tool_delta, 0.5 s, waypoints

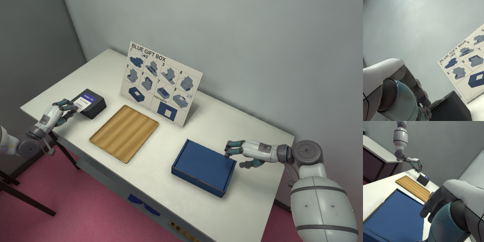R 265 735 368, -31 94 16, -84 -35 41, 50, tips 21 23 153, 30 93 154, 6 93 154. L -471 797 640, 31 52 80, -27 85 -45, 0, tips 22 -47 153, 30 -64 155, 6 -64 154. Camera 883, 5 80 60, 100 -7 0

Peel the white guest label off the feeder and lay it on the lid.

R499500500500500500501t500500500i500501500m500500500 L499476494500500500500t501485495i499512495m500505498
